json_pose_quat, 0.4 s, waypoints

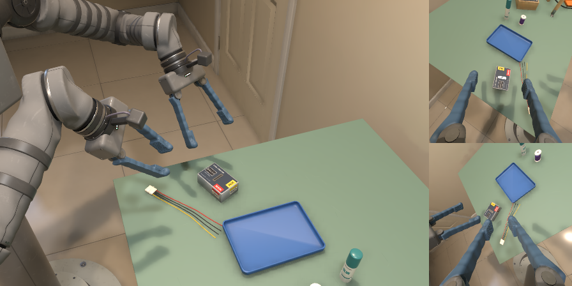R 471 128 225, 43 45 -78, 34 -88 -32, 36. L 488 312 157, 60 -21 -77, -34 -94 -1, 103. Camera 793 -335 807, -30 66 -69, 91 42 1
{"right": {"position": [0.471, 0.128, 0.225], "rotation": [0.208, -0.935, -0.126, -0.258], "gripper": 0.036}, "left": {"position": [0.488, 0.312, 0.157], "rotation": [0.055, 0.927, -0.166, 0.332], "gripper": 0.103}}

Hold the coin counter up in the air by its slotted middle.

{"right": {"position": [0.422, 0.174, 0.115], "rotation": [0.064, -0.994, 0.014, -0.092]}, "left": {"position": [0.501, 0.294, 0.083], "rotation": [0.061, 0.927, -0.186, 0.320], "gripper": 0.112}}
